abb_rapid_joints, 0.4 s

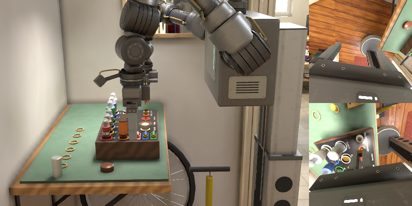R joints 110 52 -120 138 -72 -3 -98, 368 -330 158, 0 0 -100, -100 1 0, 11. L joints 140 -14 137 134 37 18 162, 388 359 273, 0 0 -100, 0 -100 0, 110. Torso joints 804. Base. Camera 336 1381 644, 0 -96 -29, -100 1 -2
T_ROB_R: MoveAbsJ [109.6,52.4,-120.4,138.0,-71.6,-3.0,-97.6], vmax, fine, tool0;
T_ROB_R: g_MoveTo 11.4;
T_ROB_L: MoveAbsJ [140.5,-13.5,136.7,133.7,36.5,17.9,162.1], vmax, fine, tool0;
T_ROB_L: g_MoveTo 110.0;
Set_torso [804.5];
Set_base [0.0,0.0,0.0];

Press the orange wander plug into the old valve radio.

T_ROB_R: MoveAbsJ [106.0,48.9,-120.9,137.6,-69.4,-6.6,-94.9], vmax, fine, tool0;
T_ROB_R: g_MoveTo 0.0;
T_ROB_L: MoveAbsJ [140.5,-13.4,136.7,133.7,36.5,17.9,162.0], vmax, fine, tool0;
Set_base [-0.1,0.0,0.0];
